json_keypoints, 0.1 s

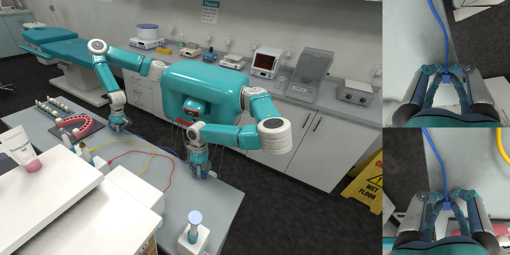R 310 -369 13, 1 -21 -98, 71 -68 15, 22, tips 0 -14 122, 17 0 122, 0 21 123, -19 0 123. L 335 166 13, 8 17 -98, -91 -39 -14, 19, tips 0 13 122, 11 0 122, 0 -20 123, -21 0 123. Base. Camera 860 376 695, -71 -36 -61, -49 87 5
{"right": {"points": [308.9, -343.5, 130.6, 295.0, -354.5, 10.1, 324.8, -382.9, 16.5], "thumb": [0.0, -13.8, 121.7], "index": [17.4, 0.0, 121.7], "middle": [0.0, 21.3, 123.2], "ring": [-18.6, 0.0, 123.5]}, "left": {"points": [325.5, 145.3, 131.0, 316.7, 158.4, 10.4, 352.5, 173.8, 15.9], "thumb": [0.0, 12.7, 121.9], "index": [11.5, 0.0, 122.4], "middle": [0.0, -20.1, 123.1], "ring": [-20.7, 0.0, 123.2]}, "base": [0.0, 0.0, 0.000]}

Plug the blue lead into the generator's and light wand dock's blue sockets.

{"right": {"points": [309.5, -344.9, 125.6, 295.1, -356.8, 5.3, 324.6, -385.0, 11.7], "thumb": [0.0, -11.7, 123.2], "index": [15.4, 0.0, 123.2], "middle": [0.0, 22.5, 123.0], "ring": [-19.2, 0.0, 122.6]}, "left": {"points": [326.9, 145.9, 125.8, 318.6, 160.3, 5.5, 351.7, 174.8, 10.6], "thumb": [0.0, 10.7, 121.9], "index": [9.0, 0.0, 121.5], "middle": [0.0, -15.6, 121.3], "ring": [-15.8, 0.0, 121.4]}, "base": [0.1, 0.0, 0.000]}
